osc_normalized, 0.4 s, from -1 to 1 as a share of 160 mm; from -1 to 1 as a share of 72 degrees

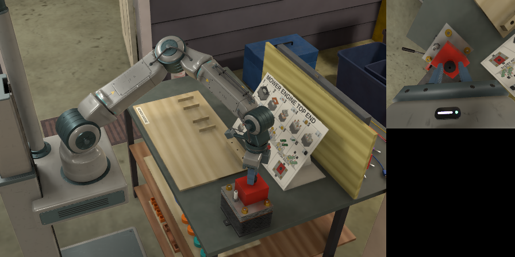R 542 -273 901, 0 0 -100, 69 73 0, 37. Base. Camera -27 -1170 1926, 29 72 -62, 93 -38 0

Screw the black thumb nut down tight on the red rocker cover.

[0.000, -0.003, -0.003, 0.000, 0.003, 0.261, 0.32, 0.000, 0.000, 0.000]
